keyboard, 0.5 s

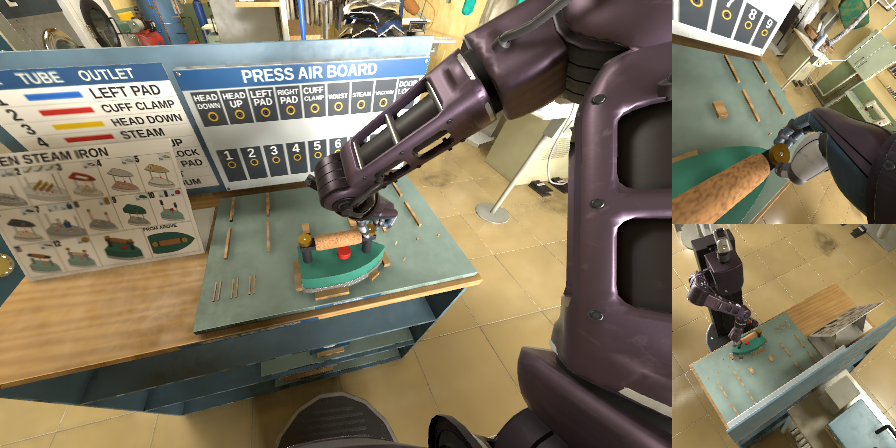R 71 361 320, 0 100 0, 76 0 65, 17, tips 4 25 103, 21 53 105, 6 56 105, -8 35 47, -18 34 43. Base. Head -6 47. Camera 519, 0 73 68, 100 0 0

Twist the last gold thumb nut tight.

> d1 f1 z3 thumb -18 -24 7 index 3 12 3 middle 2 15 5 ring 0 0 1
